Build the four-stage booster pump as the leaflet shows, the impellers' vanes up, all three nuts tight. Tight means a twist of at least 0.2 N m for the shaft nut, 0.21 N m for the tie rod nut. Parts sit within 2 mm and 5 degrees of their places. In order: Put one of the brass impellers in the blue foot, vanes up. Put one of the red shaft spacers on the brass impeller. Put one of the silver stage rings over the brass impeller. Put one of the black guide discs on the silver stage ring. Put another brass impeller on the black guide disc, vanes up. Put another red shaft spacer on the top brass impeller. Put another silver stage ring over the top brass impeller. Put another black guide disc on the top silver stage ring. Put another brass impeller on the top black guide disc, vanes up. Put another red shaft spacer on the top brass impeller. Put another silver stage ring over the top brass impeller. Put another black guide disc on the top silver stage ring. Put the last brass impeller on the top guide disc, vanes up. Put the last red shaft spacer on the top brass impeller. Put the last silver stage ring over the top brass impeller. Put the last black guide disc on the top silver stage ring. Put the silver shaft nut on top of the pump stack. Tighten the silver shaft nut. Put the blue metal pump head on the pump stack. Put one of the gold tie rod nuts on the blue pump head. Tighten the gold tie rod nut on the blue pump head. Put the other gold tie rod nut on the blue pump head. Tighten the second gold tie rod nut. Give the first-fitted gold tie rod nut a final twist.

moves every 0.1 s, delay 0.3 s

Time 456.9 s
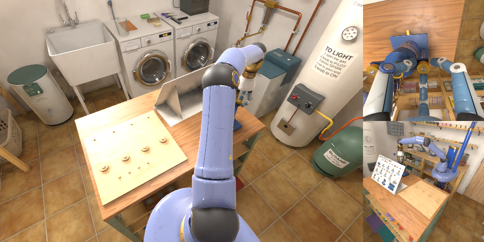C549 R571648411500600501600500496034t500475647i522512647m478513647e524570346 E471549

hold
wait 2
R501500499
hold
R500500500
hold
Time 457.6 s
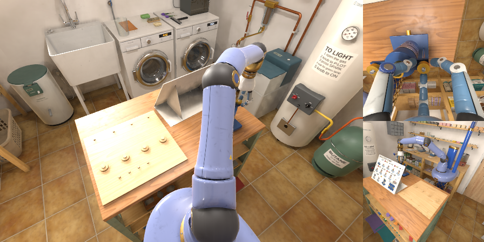C549 R571648411500600500600500495034t500475647i522512647m478513647e525571346 E471549

Rt500502500i498499500m502498500
Rt500505500i495498500m504497500
Rt500505500i496498500m505497500
Rt500505500i495497500m505497500
Rt500505500i496497500m505497500
